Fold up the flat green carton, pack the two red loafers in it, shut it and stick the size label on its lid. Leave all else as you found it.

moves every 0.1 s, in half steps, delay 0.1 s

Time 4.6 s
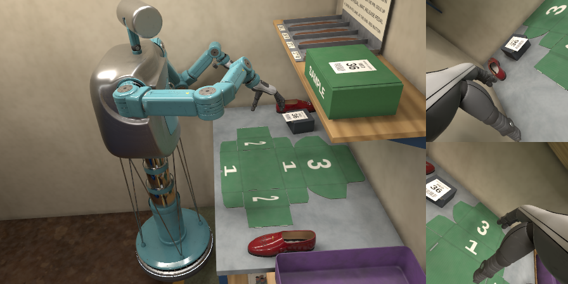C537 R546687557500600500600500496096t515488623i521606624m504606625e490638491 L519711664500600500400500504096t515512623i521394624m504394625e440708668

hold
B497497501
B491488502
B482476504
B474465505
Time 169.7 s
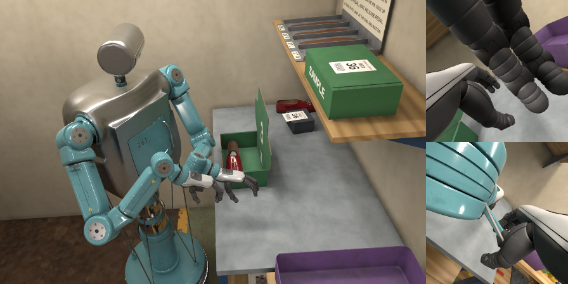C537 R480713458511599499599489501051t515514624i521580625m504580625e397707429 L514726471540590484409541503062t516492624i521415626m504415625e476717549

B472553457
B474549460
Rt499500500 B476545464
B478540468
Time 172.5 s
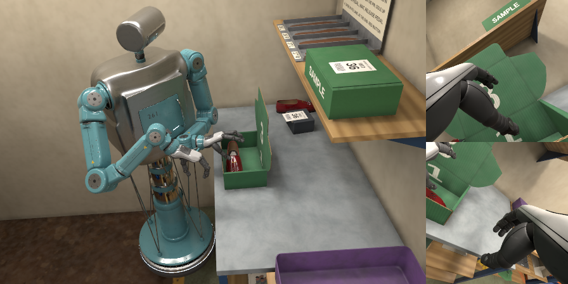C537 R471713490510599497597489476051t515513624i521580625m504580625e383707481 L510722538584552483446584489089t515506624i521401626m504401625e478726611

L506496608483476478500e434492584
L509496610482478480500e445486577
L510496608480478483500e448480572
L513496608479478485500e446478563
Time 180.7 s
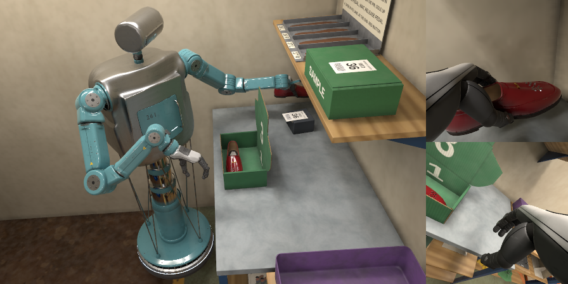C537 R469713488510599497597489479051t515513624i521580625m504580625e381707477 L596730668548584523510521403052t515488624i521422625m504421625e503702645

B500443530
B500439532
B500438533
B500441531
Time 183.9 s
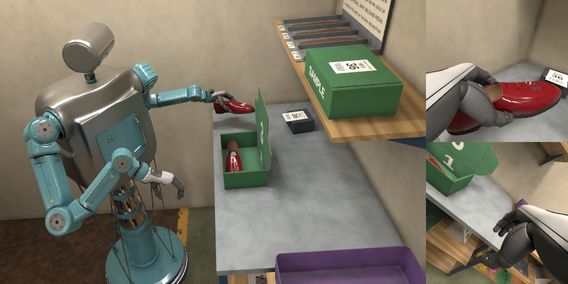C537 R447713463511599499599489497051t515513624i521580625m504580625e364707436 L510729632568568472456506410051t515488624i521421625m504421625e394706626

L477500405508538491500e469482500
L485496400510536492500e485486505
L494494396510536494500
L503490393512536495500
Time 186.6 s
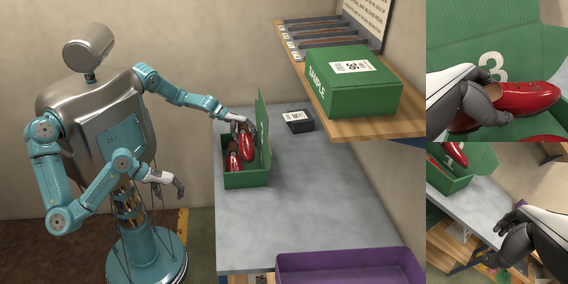C537 R447713463511599499599489497051t515513624i521580625m504580625e364707436 L522724553525584452403521486051t515488624i521421625m504421625e440705629

L511572502
L504568500e488514486
L503562499e490514485
L502556501
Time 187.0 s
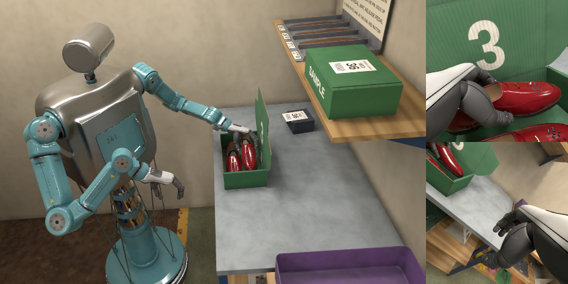C537 R447713463511599499599489497051t515513624i521580625m504580625e364707436 L525740553525584452403521486051t515488624i521421625m504421625e437709625

L502550501500498500500
L501542503
L501536503
L501520503500498500500
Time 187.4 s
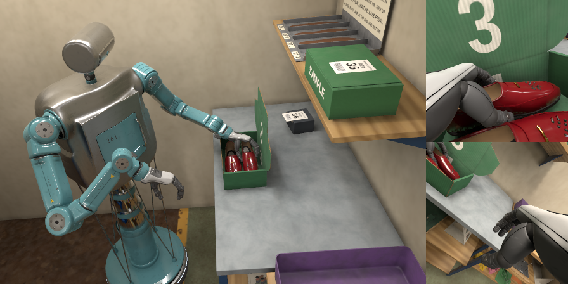C537 R447713463511599499599489497051t515513624i521580625m504580625e364707436 L526751554526584452403521486051t516487624i521421625m504421625e434712621

hold
hold
hold
Lt501483498i500511499m500505500
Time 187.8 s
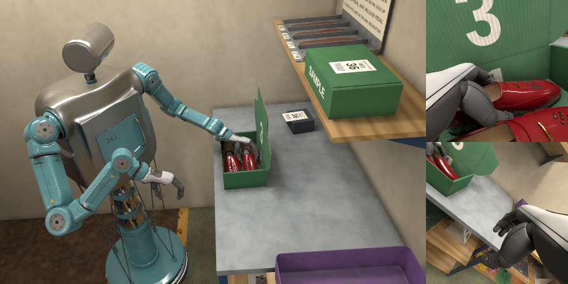C537 R447713463511599499599489497051t515513624i521580625m504580625e364707436 L526753554526584452403521485051t516487624i521421625m505421625e434713620

Lt500501500i500501500m500501500
Li500499500m500499500
Lt500501500i500499500m500499500
Lt501500500i500498500m500498500
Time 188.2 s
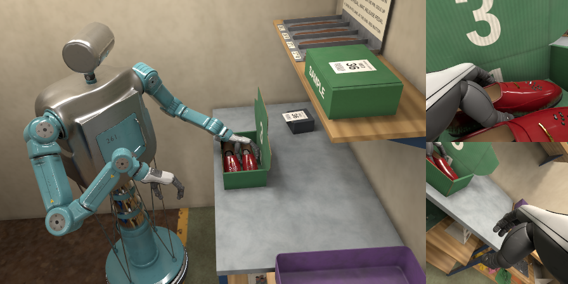C537 R447713463511599499599489497051t515513624i521580625m504580625e364707436 L526753554526584452403521485056t516491625i521419625m504420625e434713620

Lt501501500i500498500m500497500
Lt500502500i500496500m500495500
L500500500t500501500i500496500m500494500
Lt500499500i500498500m500494499
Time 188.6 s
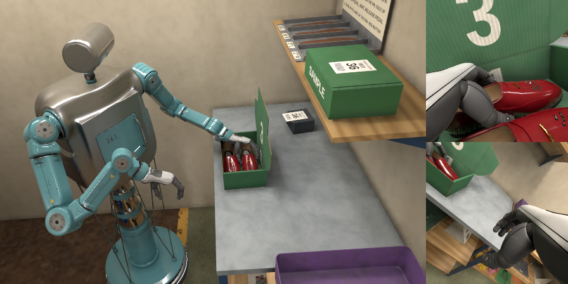C537 R447713463511599499599489497051t515513624i521580625m504580625e364707436 L526753554526584452403521485061t516493625i521416625m504417626e433713620

Li500501500
L500500500t500498500i500501500m500500499
Lt500494500i500504500m500503500
Lt500490499i500507500m500505500
Lt500488499i500508500m500505500
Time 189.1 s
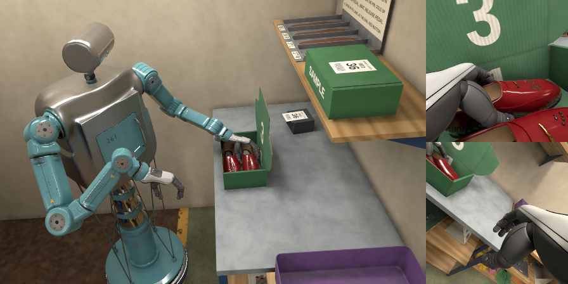C537 R447713463511599499599489497051t515513624i521580625m504580625e364707436 L526753554526584452403521485061t515491625i521415625m504415625e433713620

L497500501
Lt500492500i500505500
Lt500495500i500503500m500503500
Lt501496500i500502500m500502500
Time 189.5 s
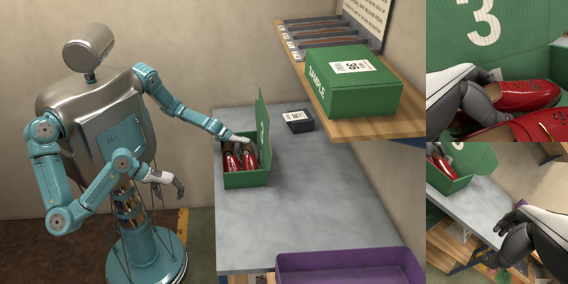C537 R447713463511599499599489497051t515513624i521580625m504580625e364707436 L525753554526584452404521485059t515490625i521416626m504416625e433713620

Lt501497500i500501500
Lt501498500m500501500
hold
L497498501t500499500i500501500
L497492501i499500500
L498484499
L500472500t501498500i500501500
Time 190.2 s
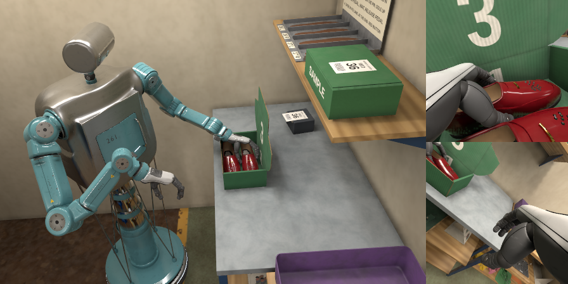C537 R447713463511599499599489497051t515513624i521580625m504580625e364707436 L525752554526584452403521485060t515491625i521416626m504416625e433713621

L500460500t501496500i500502500
L500452500t500496500m500502500
L497442501m499500500
L493436500t500502500i500499500m500498500e516478521
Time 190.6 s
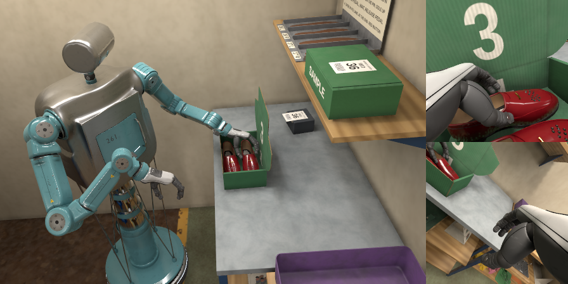C537 R447713463511599499599489497051t515513624i521580625m504580625e364707436 L525742554526584452403521485055t515488625i521417626m504418625e435711624

L491432499t500503500m500498500e518476520
L487434490503504499500
L482440475509514496500
L479440457514522492500
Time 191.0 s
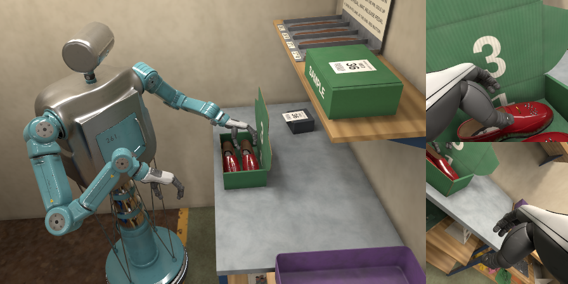C537 R447713463511599499599489497051t515513624i521580625m504580625e363707436 L522728552525585454403523489059t515490625i521416626m504416625e439706627

L481438442516530493500
L486432434515534495500
L492426432515534495500
L495422434513534494500
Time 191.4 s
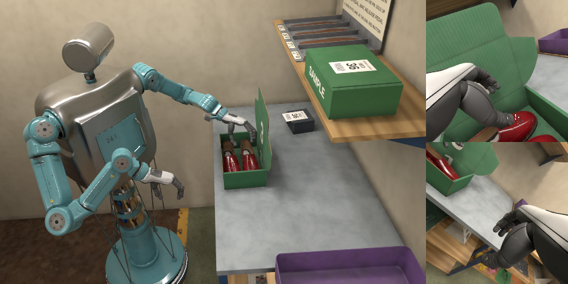C537 R447713463511599499599489497051t515513624i521580625m504580625e364707436 L518715539520589458405527514059t515490625i521416626m504416625e454699626

L498420436513536494500
L499424439513534494500
L498434445512530495500
L497454459507522497500
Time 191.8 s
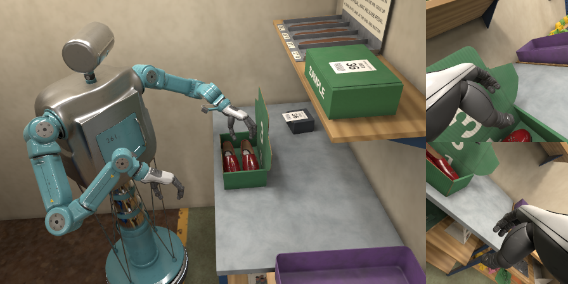C537 R447713463511599499599489497051t515513624i521580625m504580625e364707436 L518699527514592463412529538059t515490625i521416626m504416625e469691619

L498478480504510498500
L499494495
hold
hold
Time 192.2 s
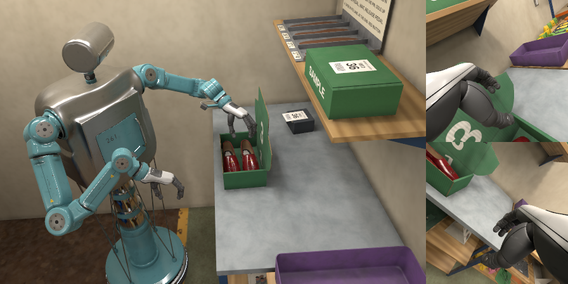C537 R447713463511599499599489497051t515513624i521580625m504580625e364707436 L517696524513592464414529543059t515490625i521416626m504416625e472689616

hold
B500500506
B499499517
B499497529
B499496540
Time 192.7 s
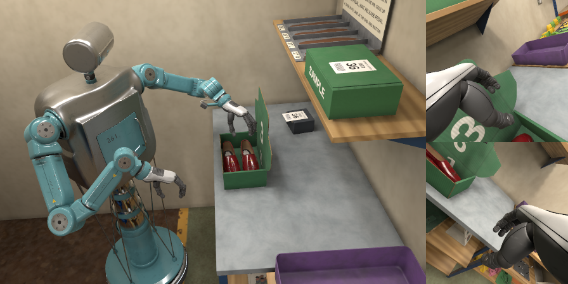C537 R450713465511599499599489501051t515513624i521580625m504580625e366707436 L518696529515592465413529540059t515490625i521416626m504416625e470690619

B499496550
B498495559
B498494567
B498493572
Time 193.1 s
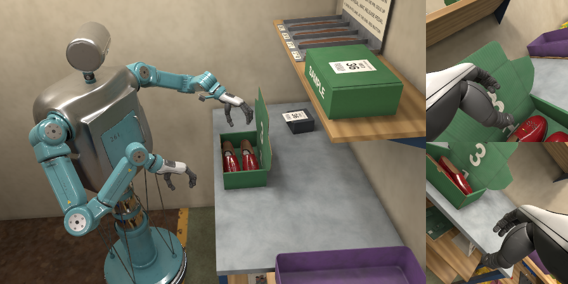C537 R459713477511599501598489517051t515513624i521580625m504580625e379707435 L516697551520592467408529525059t515490625i521416626m504416625e456690631

B498493575
B498493577
B498493577
B498494574
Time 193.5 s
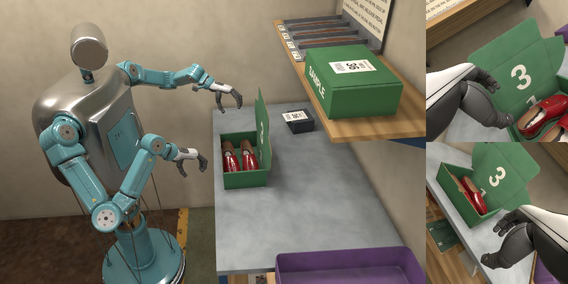C537 R469713499510599504590489541051t515513624i521580625m504580625e405707438 L505696585528592473404529501059t515490625i521416626m504416625e423690648

B498494570
B498494564
B498495556
B499496547
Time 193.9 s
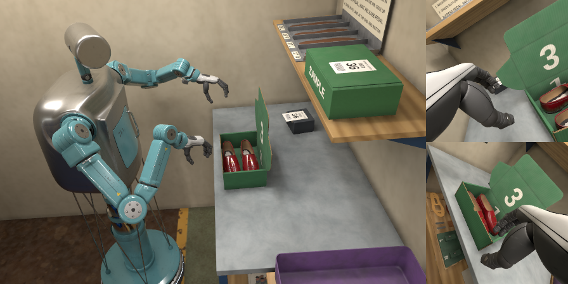C537 R472713515509599505582489557051t515513624i521580625m504580625e419707443 L493696606532592479406529484059t515490625i521416626m504416625e404690653

B499497537
B499498525
B499499513
hold
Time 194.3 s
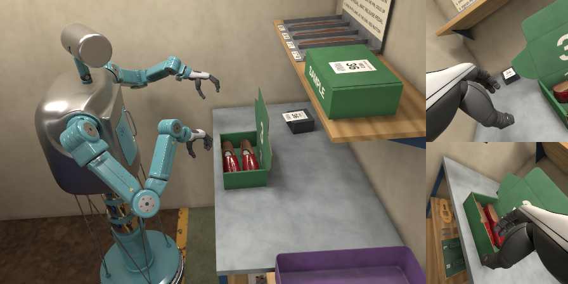C537 R473713525509599506576489565051t515513624i521580625m504580625e429707449 L484696617534592482408529474059t515490625i521416626m504416625e388690655

hold
hold
hold
hold
R500504500 L500504500
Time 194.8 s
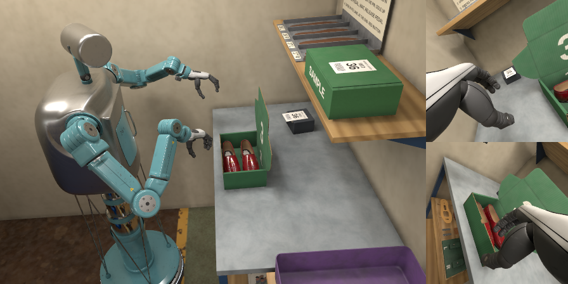C537 R473713525509599506576489565051t515513624i521580625m504580625e429707449 L484696617534592482408529474059t515490625i521416626m504416625e388690655

R500518500e502520501 L500518500e503526495
R500538500e503540502 L502538501e504550493
R502552501e502554504 L503552499e504562493
R502554501e499554502 L503556499e501560494
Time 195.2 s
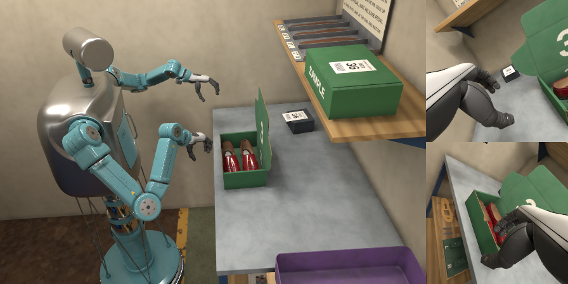C537 R473719525509599506576489565051t515513624i521580625m504580625e429711449 L484702617534592482408529474059t515490625i521416626m504416625e389695654

R500550500e501552503 L498552499e501556494
R498546499e503550502 L498544499e502554497
R500536500e509548505 L499534502e508550498
R500522500e512536507 L500522500e510540499
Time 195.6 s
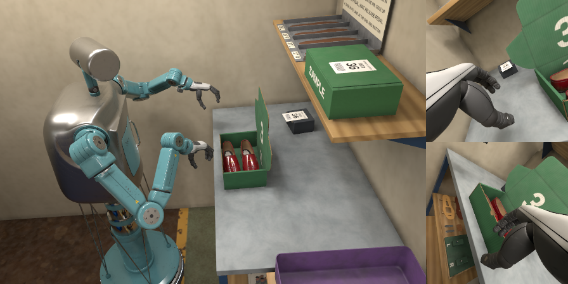C537 R473729525509599506576489565051t515513624i521580625m504580625e429722449 L484712617534592482408529474059t515490625i521416626m504416625e389707653

R500504500 L500506500e508520498
L498498499
hold
hold
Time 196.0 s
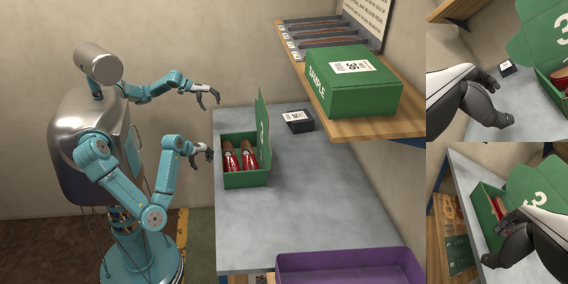C537 R473730525509599506576489565051t515513624i521580625m504580625e431727450 L484714617534592482408529474059t515490625i521416626m504416625e390712653

hold
R530476504507504488500t500497500i500503500m500503500 L539492505502510492500t500503500i500497500m500497500
R558448509513506478500t500492500i500509500m500508500 L575482510505518484500t500508500i500491500m500492500
R573432511516508472500t500486500i500514500m500513500 L597476513506522478500t500513500i500486500m500487500
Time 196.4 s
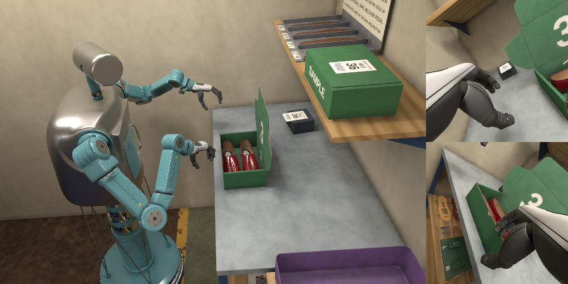C537 R479725526517598511576480562058t515511624i521583625m504583625e432725450 L491712618538591482408534481065t515493625i521413626m504413625e394712652

R574428509517510471500t500483500i500514500m500516500 L600478513507522476500t500516499i500485500m500484500
R570424507517512471500t500483499i500516499m500517500 L598478512509522473500t500514498i500490499m500486499
R571424505516514472500t500488499i500512499m500513500 L599478510510520471500i500493499m500491500
R570424507516514472500 L600480508510518471500m500496500
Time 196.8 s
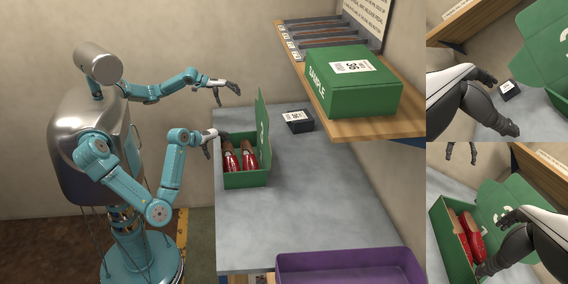C537 R493711528535592519575461554094t515492624i521601625m504601626e436723453 L510708620548585480413548495096t515509623i521398625m504396625e402711650

R571426505516514472500 L602480505510516471500t500502500
R572428503516514472500 L600480499510514471500
R572428503516516472500t500499500 L599478494510512471500
R575430503516516472500 L598478484510512471500
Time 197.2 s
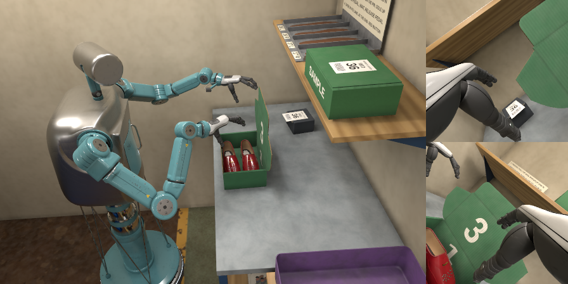C537 R511694529556579525569439539096t515488623i521605624m504606625e442719459 L534702620563575479426566510096t515512623i521395624m504394625e418707642

R579434505516518472500 L594480475510510471500
R583440505516518472500e522482534 L574486462505506475500
R583450505515518474500e524472522 L551490458501504479500
R576472506512514479500e520474510 L527496470501502487500
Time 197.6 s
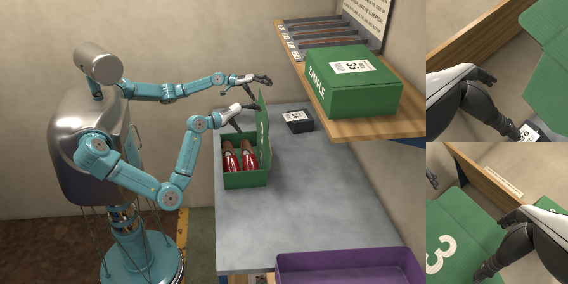C537 R526681530571566525562425524096t515488623i521605624m504606625e446716465 L548699614573565478437576517096t515512623i521395624m504394625e428703635

R562492505509510485500e515478502
R537504504503506490500e508490498
L499500502
R501502498501500498500
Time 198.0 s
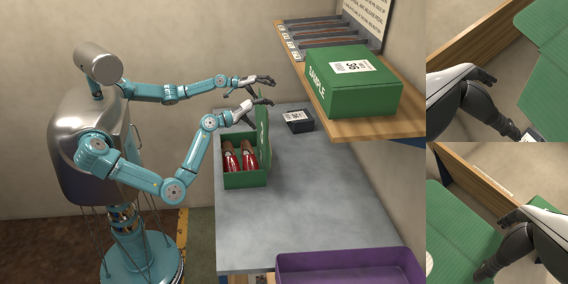C537 R537679531578558523555419517096t515488623i521605624m504606625e450711466 L551699611576562478441579517096t515512623i521395624m504394625e431703632

hold
R500500500
R500508500
R499522502
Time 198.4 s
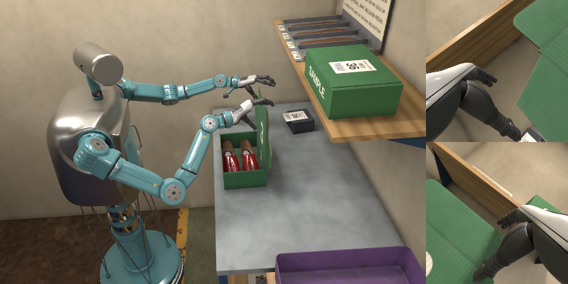C537 R537679530578557523555418517096t515488623i521605624m504606625e449712466 L551698611576562478441579517096t515512623i521395624m504394625e431703632

R496530500
R488528500501500498500
R479522499502500497500
R468516499501500494500
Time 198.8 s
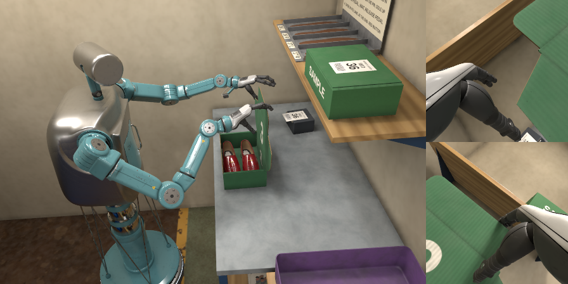C537 R536684530579557524554418516096t515488623i521606624m504606625e447715466 L551698611576562478441579517096t515512623i521395624m504394625e431703632

R461520500503500490500
R453530500503500488500
R453542500503500488500i500495502
R456552499502500489500i500492503
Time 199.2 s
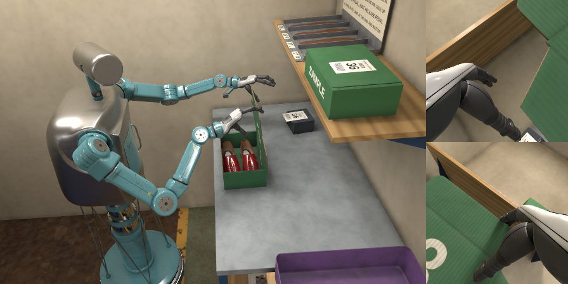C537 R527687530584549525547413514096t515488623i521613621m504606625e440723465 L551698611576562478441579517096t515512623i521395624m504394625e431703632

R465564500502500492500i500488505
R474574501502500497500i500483507e441540497
R486586501500502500500i499478509m500496501e454528487
R497594501498502503500i499474510e459522490
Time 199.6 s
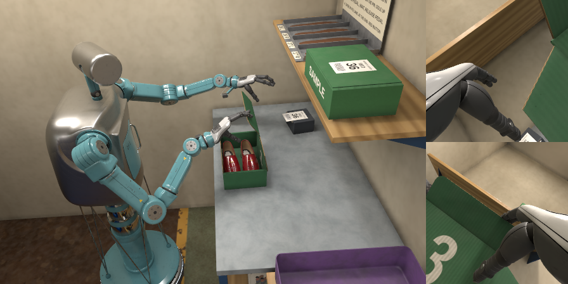C537 R518695530588540527538408511096t515488623i522617619m504609625e428732465 L550698611576561478441579517096t515512623i521395624m504394625e431703632

R502576501i499480506e469516498
R504564500e479510499
R513558501e490506501
R523552500i500495501m500501500e498502503
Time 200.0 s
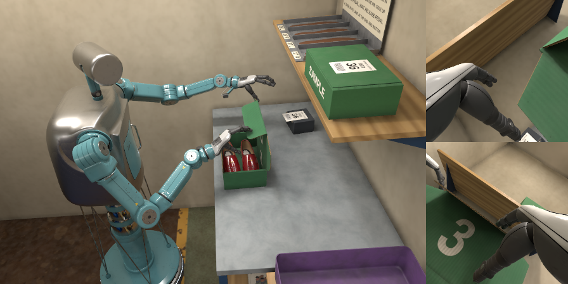C537 R519711530588540527538408512096t515488623i521598627m504606626e420736464 L551698611576562478441579517096t515512623i521395624m504394625e431703632

R521540501i500497501e503498502
R512522500i500499501e505496499
Ri500499500m500499500
Ri499500500m500497500
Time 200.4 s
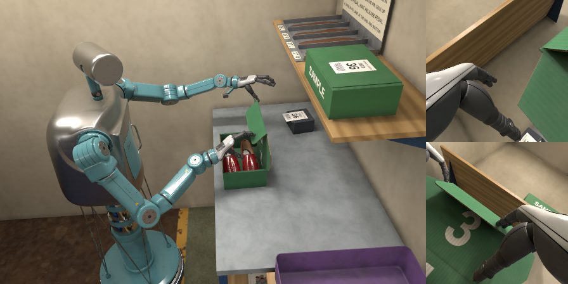C537 R521715530588540527538408512096t515488623i521599626m504608625e421736464 L551698611576562478441579517096t515512623i521395624m504394625e431703632

R495486497499500506500i500502500
R479454497497502512500i500503499m500497500
R472426497493500519500i500503499
R479416497494500522500i500504499m500500501e568452468
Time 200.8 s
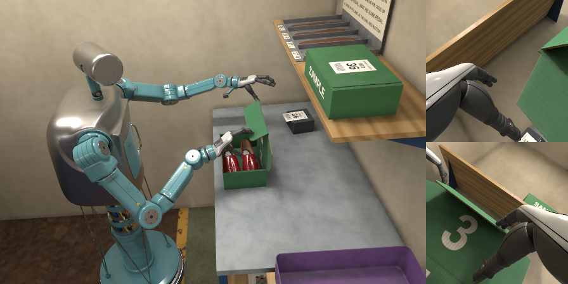C537 R518709530586545526543411512096t515488623i521601626m504605625e423735461 L551698611576562478441579517096t515512623i521395624m504394625e431703632

R493414496492500521500m500501500e572444480
R505418491493498516500i500504499e567442489
R518438469494498510500
R533472436495498504500
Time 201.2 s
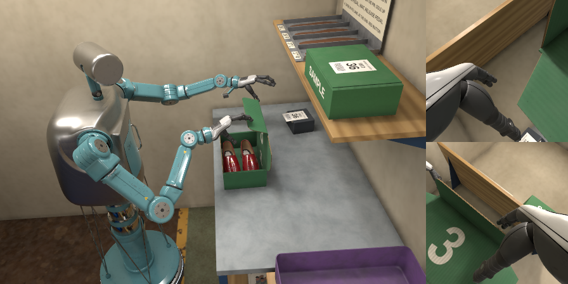C537 R517692528579557523554418518096t515488623i521605625m504606625e437724457 L551698612576562478441579517096t515512623i521395624m504394625e431703632

R550498416497496501500
R564510412
R571514419499498502500
R577518425501500503500
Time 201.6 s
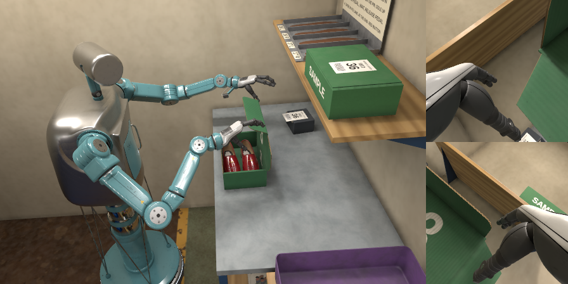C537 R528692512578559524555419520096t515488623i521604625m504606625e438717444 L551698611576562478441579517096t515512623i521395624m504394625e431703632

R581520427502500504500 L500500500
R584522433502498504500
R583520447501498505500
R577518464500496504500
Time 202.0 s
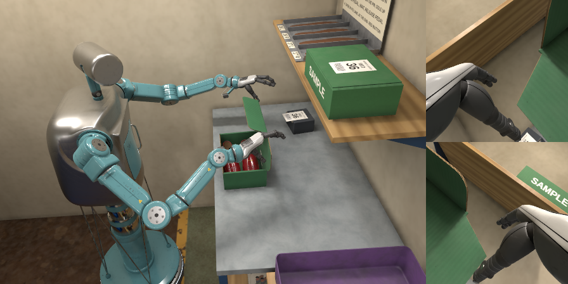C537 R547697496575561525558421520096t515488623i521604625m504606625e442708438 L551698611576562478441579517096t515512623i521395624m504394625e431703632

R553514481
R526506492
R505502499
hold
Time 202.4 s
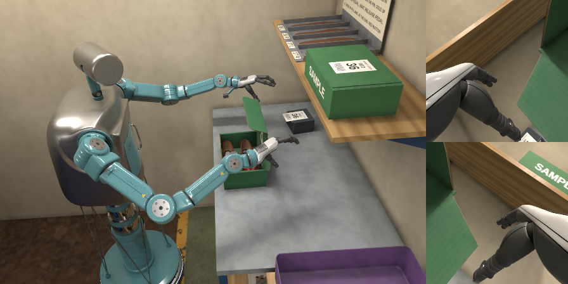C537 R555698494574562526558421521096t515488623i521604625m504606625e445704439 L551698611576562478441579517096t515512623i521395624m504394625e431703632

R499500502502500501500
hold
R500500500
R499500502 L499500497
R497500517 L499500483
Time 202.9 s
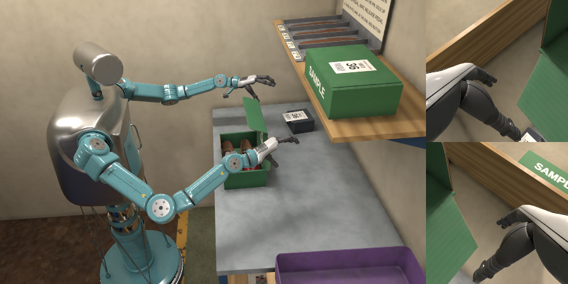C537 R554698494574562527558421521096t515488623i521604625m504606625e445704439 L551698611576562478441579517096t515512623i521395624m504394625e431703632

R496500535e506506517 L498500468
R492500533 L495500469
R491500518 L492500482499502502500
R489500510499498502500 L493498489
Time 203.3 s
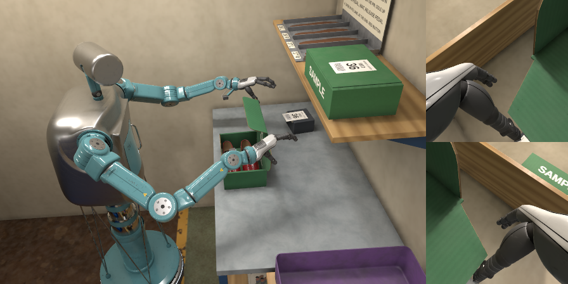C537 R554698499574562527558421521096t515488623i521604625m504606625e446705441 L550698607576562478441579517096t515512623i521395624m504394625e431705631

R489500510 L492500490
R487500511499498502500t502500500 L487500490501502503500
R481500512499498502500t504500500 L481500489t503499500
R477500512501498503500 L477500488501502503500
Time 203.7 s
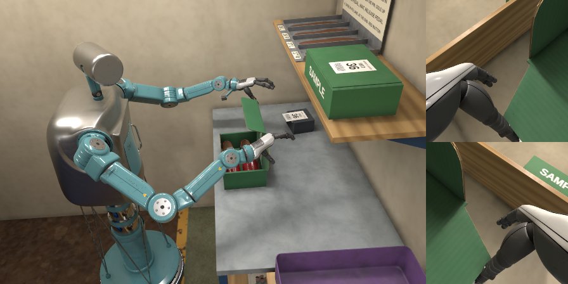C537 R551698500573563527559422522096t511487622i521604625m504606625e445705440 L548698605574563477440578519096t511513622i521395624m504394625e429707631

R473500514501498503500t507501501 L475500487501502503500t506499501
R468500518500496504500t509502501 L474500482500504504500t507499501
R465500523500496504500t510503502 L470500475500504504500t508498502
R464500530500496504500t511505502 L467500469500504504500t510497502
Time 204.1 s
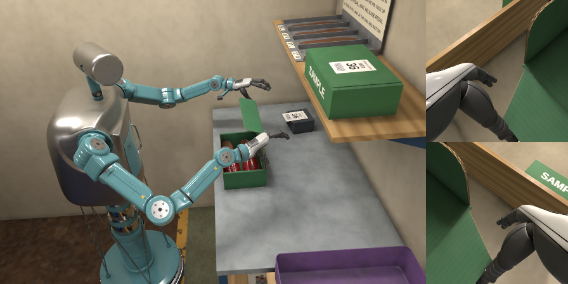C537 R545698502571565528560424525096t510486622i521604625m504606625e443706437 L542698602572565476439576521096t511514622i521395624m504394625e426709633

R466502533501496505500t511505502 L468502467499504506500t510496502
R470502535500496507500 L472502465500504507500
R473502537499496506500 L476502462501504505500
R476502540497496505500 L480502460501504505500
